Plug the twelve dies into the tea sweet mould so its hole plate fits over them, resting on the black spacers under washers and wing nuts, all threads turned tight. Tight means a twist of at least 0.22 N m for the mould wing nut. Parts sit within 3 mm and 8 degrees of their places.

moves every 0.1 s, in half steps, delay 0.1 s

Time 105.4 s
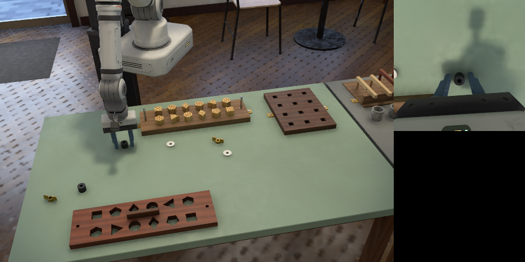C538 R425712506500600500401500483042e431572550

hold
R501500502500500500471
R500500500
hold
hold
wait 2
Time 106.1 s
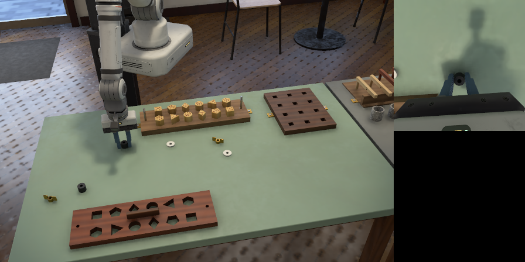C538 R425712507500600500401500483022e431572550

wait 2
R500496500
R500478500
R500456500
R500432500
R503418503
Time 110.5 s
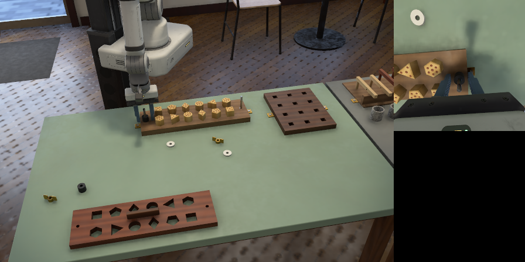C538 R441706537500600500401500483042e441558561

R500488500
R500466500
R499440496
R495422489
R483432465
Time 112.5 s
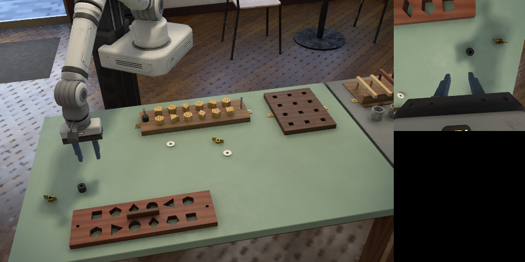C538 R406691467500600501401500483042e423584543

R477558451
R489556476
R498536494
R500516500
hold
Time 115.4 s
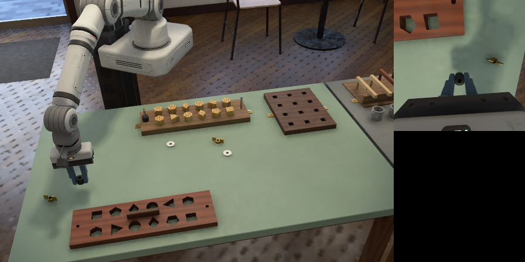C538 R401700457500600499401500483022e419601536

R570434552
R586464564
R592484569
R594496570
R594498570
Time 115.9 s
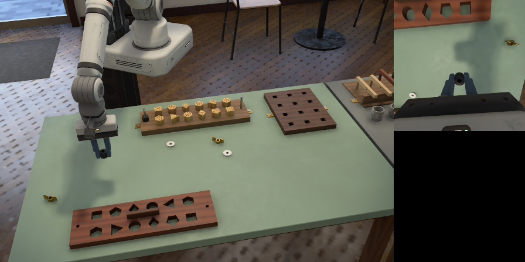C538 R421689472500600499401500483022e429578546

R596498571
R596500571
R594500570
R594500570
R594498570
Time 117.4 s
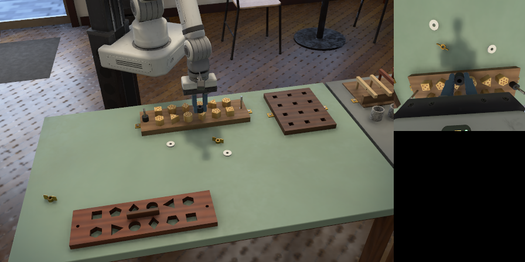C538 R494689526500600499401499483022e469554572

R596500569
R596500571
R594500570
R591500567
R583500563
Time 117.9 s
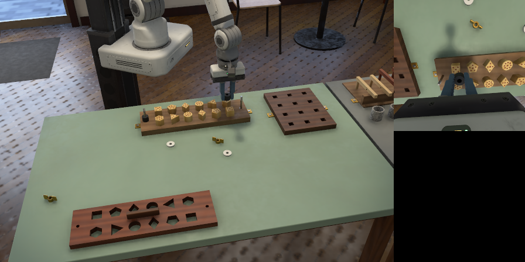C538 R518689544500600499401499483022e482554582

R562508548
R538514528
R516512512
hold
hold
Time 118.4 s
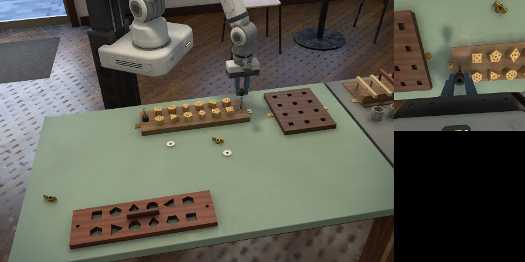C538 R530691553500600500401500483022e490556587

hold
hold
hold
R501504496
R500510494
R498514494
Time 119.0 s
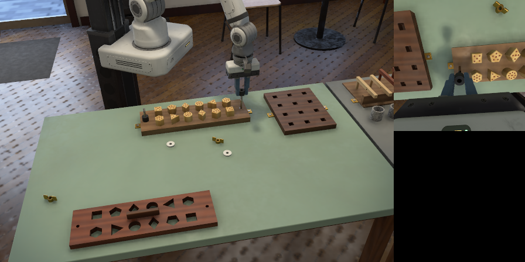C538 R530691552500600500401500483022e490556586

R499512498
R500506500
hold
hold
R500516500
R500534500
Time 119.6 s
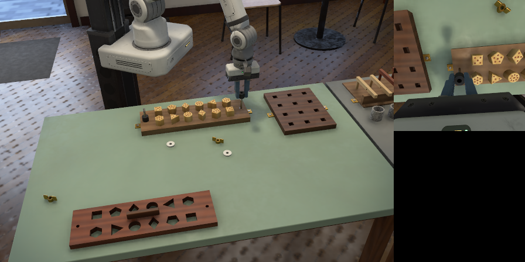C538 R529694552500600500401500483022e492558585

R500548500
R500548500
R498540501
R499528502
R501514502
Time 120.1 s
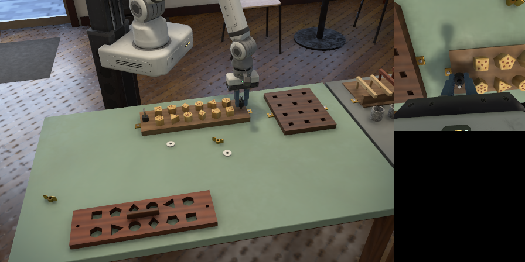C538 R529704552500600500401500483022e496564581

hold
hold
R498500501
R498500501500500500513
hold
hold
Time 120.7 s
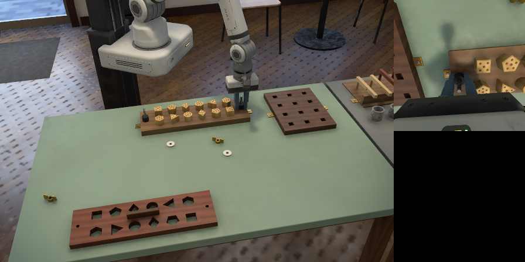C538 R529706552500600500401500483022e497565580

hold
R500496500
R500476500
R500452500
R502428499
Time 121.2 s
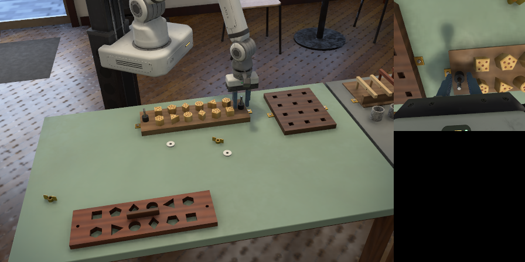C538 R529703552500600500401500483035e497564581

R500420500
R500428500
R500448500
R500472500
hold
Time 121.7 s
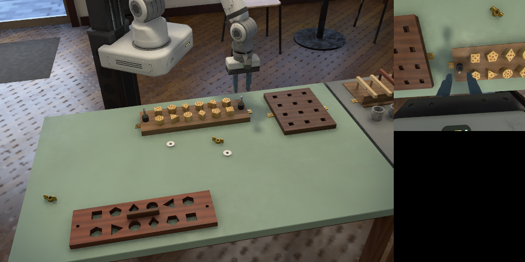C538 R529686552500600499401500483035e488554588

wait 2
B500500497
B501500490
B503500477
R499500498 B504500461
B505499446
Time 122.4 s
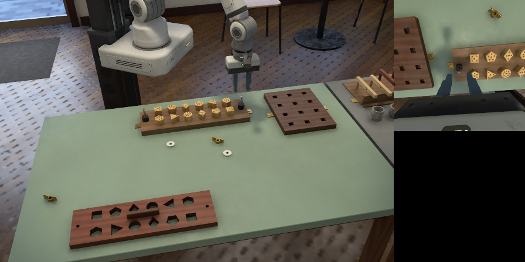C538 R529686550500600500401500484035e488553587

B506499432
R499500498 B507498419
B508496408
R498500499 B509495399
R498500499 B510494393
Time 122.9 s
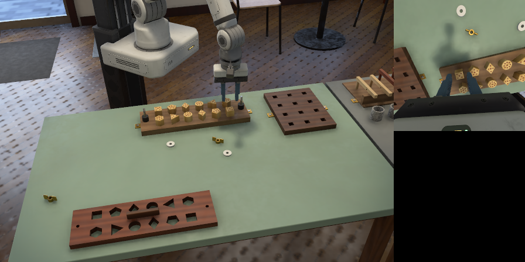C538 R516686533500600500400500502035e482553577

B511492390
B510490391
B509489398
R501498504500500500500 B510484407
B509482418
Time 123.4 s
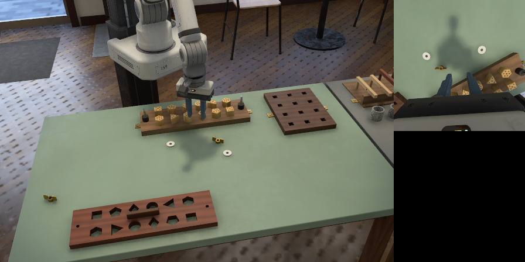C538 R485686511500600500406500533035e467553563

B506483425
B506479438
B505476456
R501502498 B502477465
R504496505 B500475476
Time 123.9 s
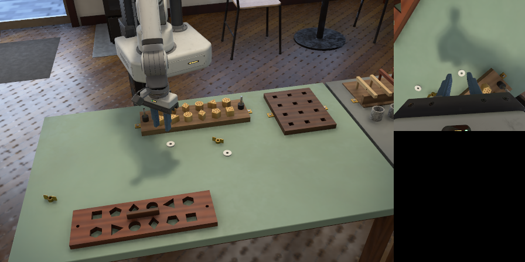C538 R459687498500600500416500554035e454554554

B498473492
hold
hold
R502498501
R502500499
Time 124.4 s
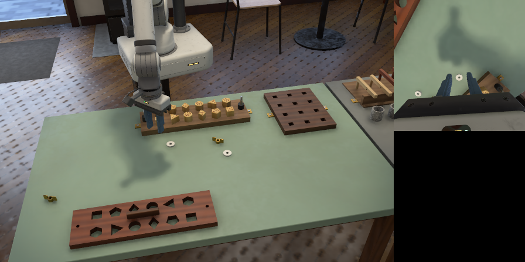C538 R456686497500600500418500558035e452554552

hold
hold
hold
hold
R499500477500506500500 B500500500
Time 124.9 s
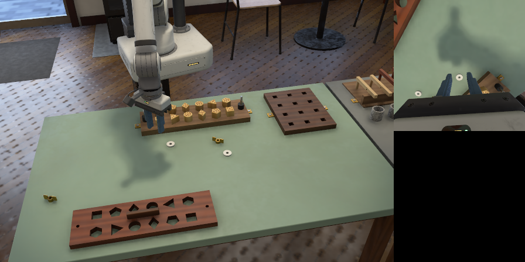C538 R456686497500600500418500558035e452553552

R497500449500514500500
R496504416500522500500
R492500404500528500500
R489498393500532500500
R490502384500532500500
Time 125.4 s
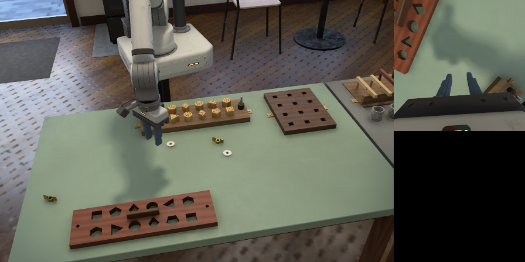C538 R455686479500600500429500570035e452560544

R490502384500532500500
R489500386498532501500
R491500386498532501500
R493502385498532501500
R493504385498532499500
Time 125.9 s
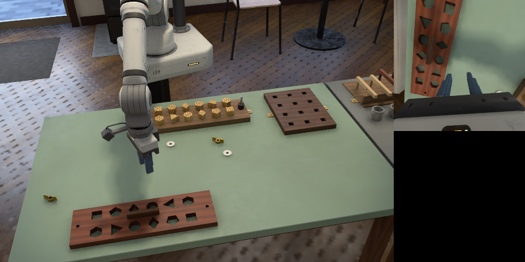C538 R453686450500600501452499588035e451577530

R492510390498532499500
R493534408498534501500
R495556433498534501500
R497562463498524501500
R499550484498514499500
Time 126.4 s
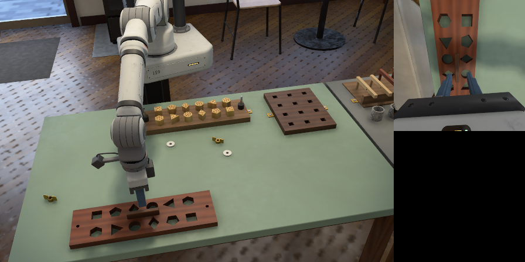C538 R451694427500600501479499598035e450607517

R501526496
R500508500500502500500
hold
hold
R499516502
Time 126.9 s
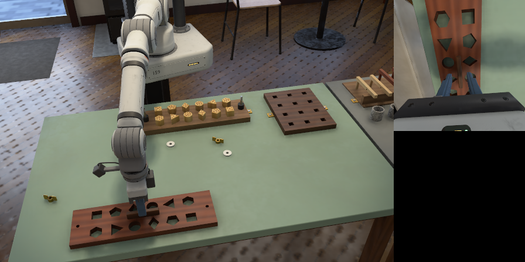C538 R451699426500600501483499599035e450615515

R497532503498500501500
R497542503
R498534501
R498518501
R500506500
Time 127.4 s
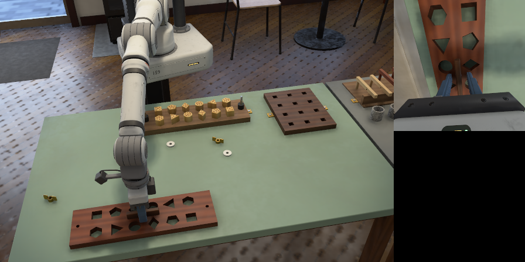C538 R451706426500600500483500599035e450618514

hold
hold
R500500500500500500465
hold
hold
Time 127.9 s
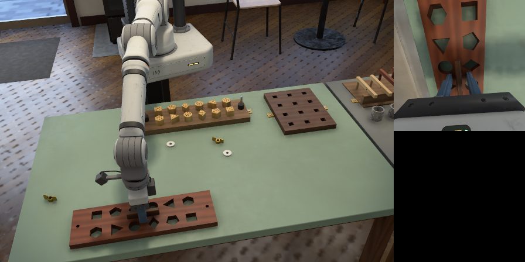C538 R451707426500600500483500599029e450618514

hold
hold
hold
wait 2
R498488501
R500468500
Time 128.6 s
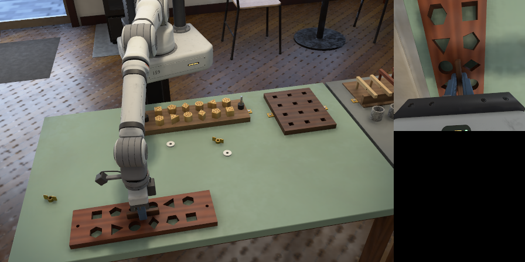C538 R451707426500600500483500599012e450619514

R501440502
R502416506
R507408523
R516414554
R525436584
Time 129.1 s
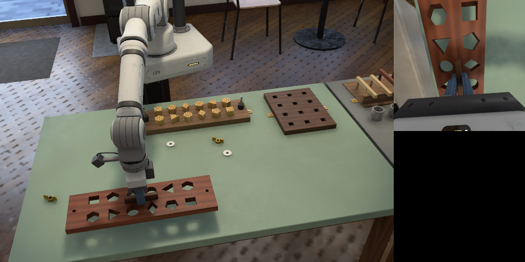C538 R452691429500600500483500599012e450606517

R530464606
R532486614
R532494616
R532494616
R532496616
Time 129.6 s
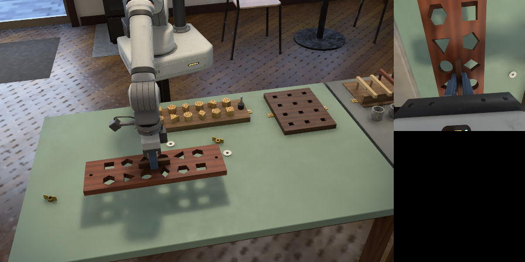C538 R459685456500600499483501599012e454576531

R534496615
R534496615
R534494613
R532496614
R532496614
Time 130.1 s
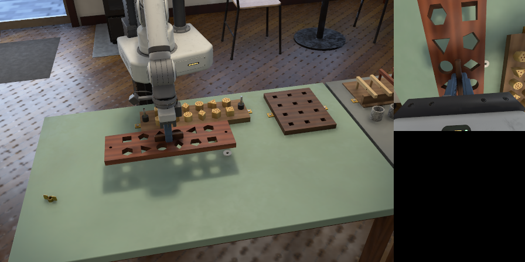C538 R468685486500600499483501599012e458559546

R532496616
R532494616
R532496616
R532496614
R534496613
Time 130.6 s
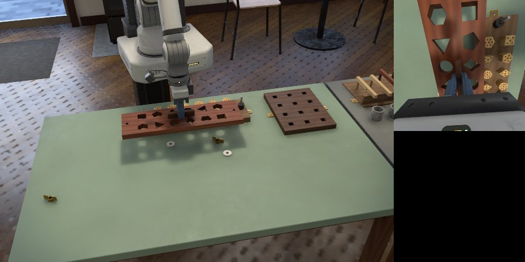C538 R476685515500600499483501599012e463549561

R533496611
R531496610
R525500591
R519504563
R510508534
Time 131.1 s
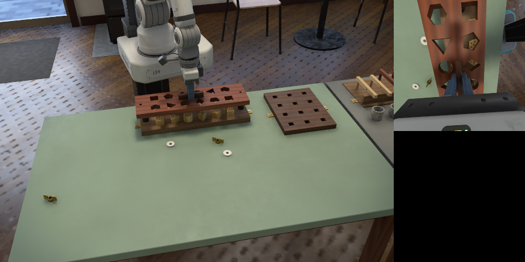C538 R484685541500600499483501599012e467542574

hold
R501498502
hold
hold
R501504502
R501508502
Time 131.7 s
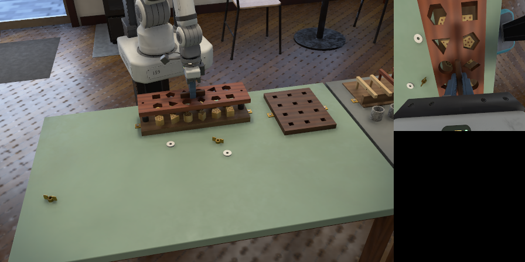C538 R485687544500600500483500599012e469542575

R501510502
R500508500
R500508500
R500506500
hold
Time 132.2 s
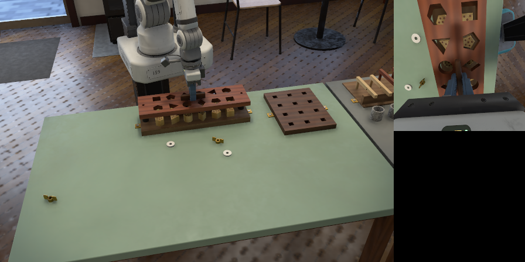C538 R485689544499600500483500599012e470544572

hold
hold
R500512500
R500524500
R500526500
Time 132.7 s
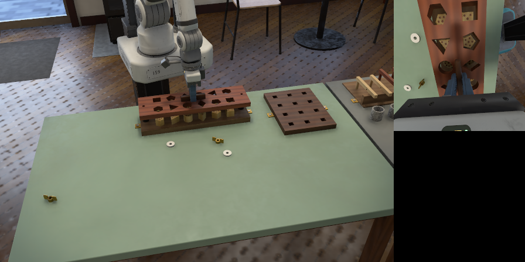C538 R485691544500600500483500599012e471545571

R501518502
R501514502
R500512500
R500506500
hold
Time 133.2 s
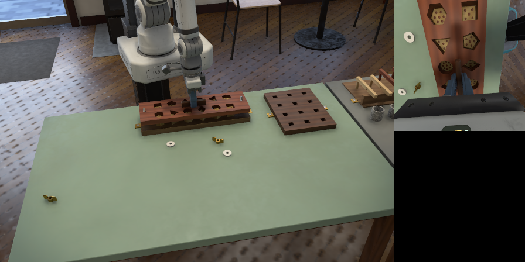C538 R485697544500600500483500599012e474549565

hold
R498502501500500500532
hold
hold
R500502500
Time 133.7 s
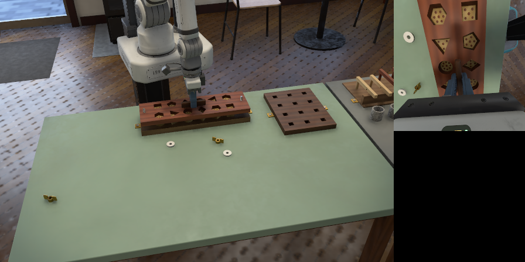C538 R485697544500600500484500599014e474549565

hold
hold
hold
hold
R500488500
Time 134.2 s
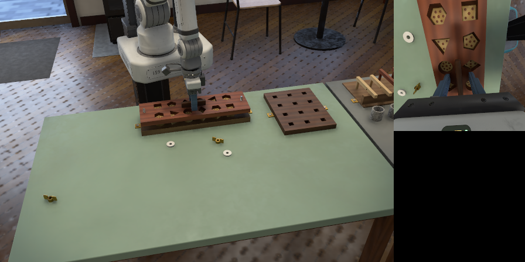C538 R485697544500600500483500599044e474549565

R500466500
R502454493500492500500
R509458483500476500500
R519474465500466500500
R527488452501462502500
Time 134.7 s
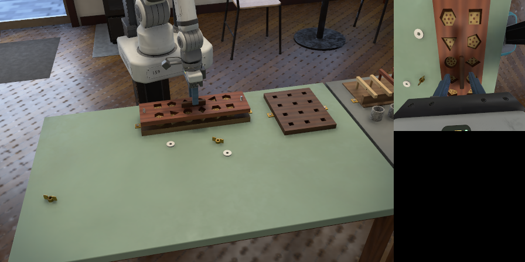C538 R486689542500600500473500596044e471544571

R531498445500460500500
R533500442500460500500
R531502443500462500500
R531500443500462500500
R531500445500462500500
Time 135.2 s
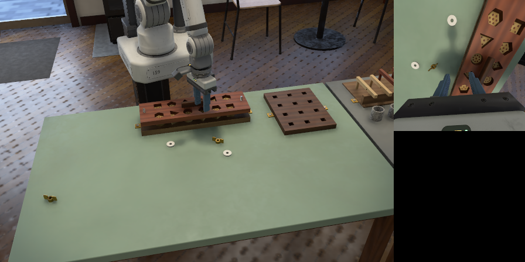C538 R494689528500600500442500582044e473548567

R533500442500462500500
R533500442500462500500
R533500442500460500500
R531500445499460498500
R531500445499462498500
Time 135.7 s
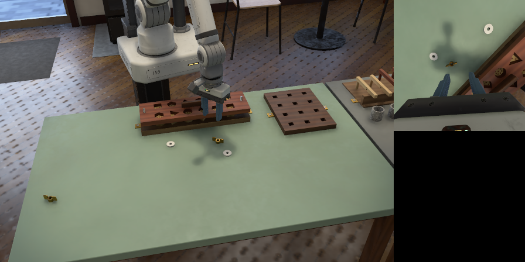C538 R502688513500600500418499557044e477553560

R531500445498462501500
R531502445498462501500
R529508450500462500500
R524516455500462500500
R520524463500462500500
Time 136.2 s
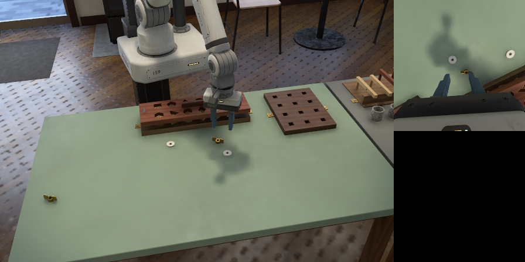C538 R510689499500600500403500526044e481560553

R517532472499462498500
R511540480499462498500
R506548486500462500500
R504550493498466501500
R501546498500476500500
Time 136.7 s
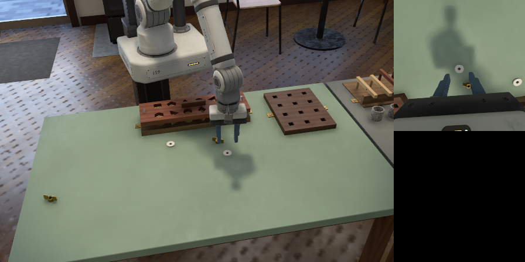C538 R513699493500600500400500492044e485569546

R500532500500486500500
R500514500
hold
hold
hold
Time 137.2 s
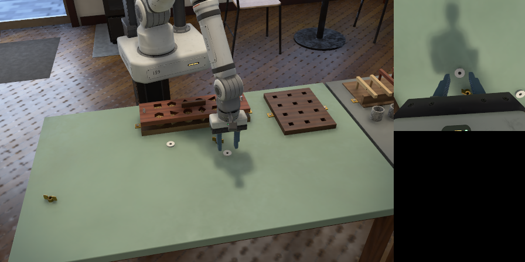C538 R513705493500600500401500483044e487573543

R500516500
R498532501
R499538502
R499530502
R501516502
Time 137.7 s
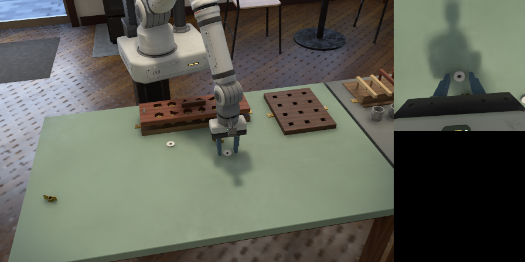C538 R513711493500600500401500483044e488576541

R500506500
hold
hold
R500500500500500500473
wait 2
R500502500
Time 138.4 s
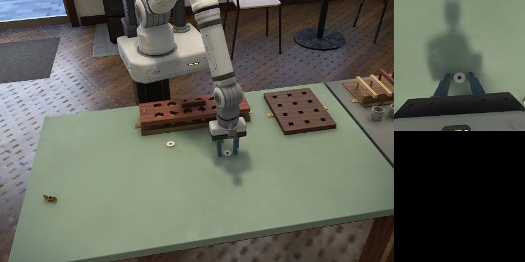C538 R513712493500600500401500483038e488578540

hold
hold
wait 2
R498490501
R500472500
R500448500
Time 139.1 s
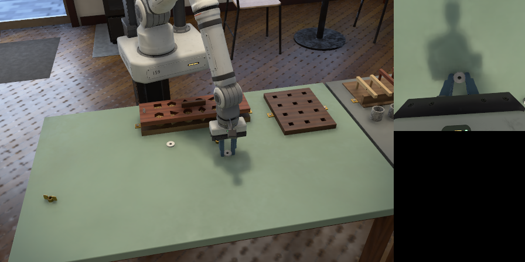C538 R513712493500600500401500483026e488577540

R500428500
R501412504
R503400510
R510416534
R519454571
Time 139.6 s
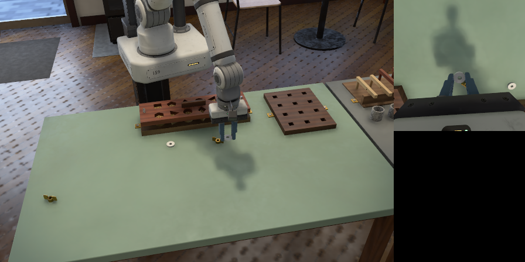C538 R513693494500600500401500483026e484565548

R528488602
R531498612
R529498612
R529500610
R531500610
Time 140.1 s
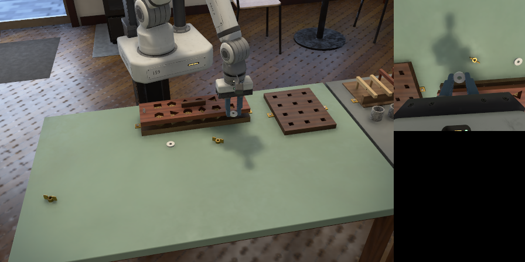C538 R520687518500600500401500483026e486555563

R531500610
R528500608
R527502605
R523510583
R515524550
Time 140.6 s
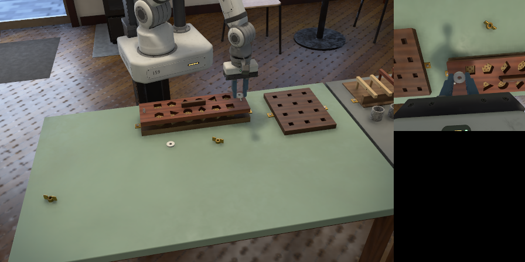C538 R527687545500600500401500483026e491550577

R506528521
R502518506
hold
hold
hold
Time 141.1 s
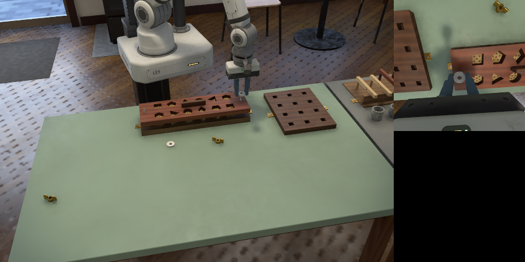C538 R529692552500600500401500483026e495551578

R499508498
R499516498
R499520498
R499518498
R500518500
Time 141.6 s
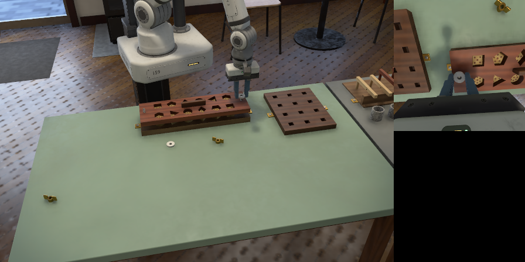C538 R529694552500600500401500483026e497553577

R500516500
R500510500
hold
hold
R500502500500500500519
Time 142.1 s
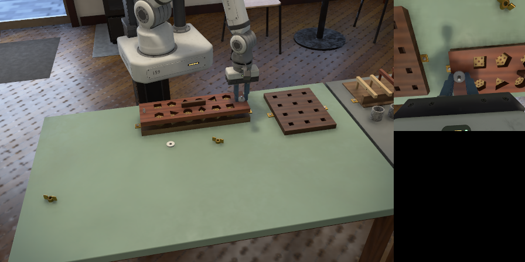C538 R529697552500600500401500483025e499555575

hold
hold
hold
hold
hold
